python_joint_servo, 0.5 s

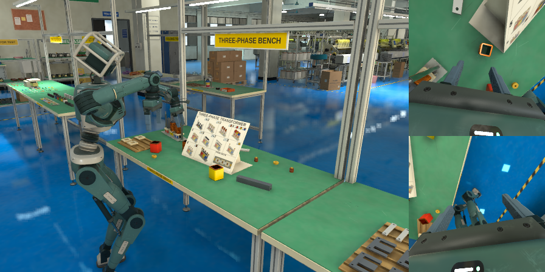R joints 49 115 -26 124 -61 101 -123, 247 -419 1124, 0 1 -100, -57 -82 -1, 110. L joints 98 31 -101 95 -90 68 -158, 520 81 967, 20 -17 -96, -66 -75 0, 59. Torso joints 395. Base. Camera -20 -1803 1506, 33 89 -30, 94 -35 0
right.servo_j([0.860, 2.001, -0.449, 2.172, -1.064, 1.769, -2.151])
right.gripper.move(0.110)
left.servo_j([1.709, 0.541, -1.764, 1.650, -1.562, 1.194, -2.751])
left.gripper.move(0.059)
torso.move(0.395)
base.move(0.000, 0.000, 0.000)

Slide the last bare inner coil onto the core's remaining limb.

right.servo_j([0.862, 2.002, -0.453, 2.171, -1.066, 1.767, -2.155])
left.servo_j([1.709, 0.537, -1.764, 1.646, -1.560, 1.198, -2.749])
base.move(0.006, -0.019, -0.002)
